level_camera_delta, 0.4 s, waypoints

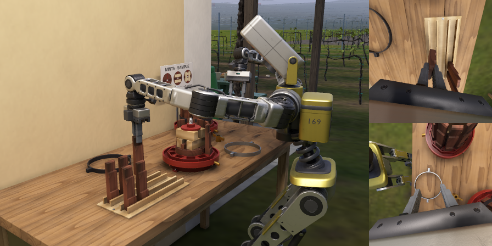R 248 326 1700, -12 95 -29, -93 -1 37, 48. L -176 400 1271, 0 100 0, 60 0 -80, 11. Base. Camera 598, 0 26 97, 100 1 0

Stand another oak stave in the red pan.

R500500500 L522494578501577500489
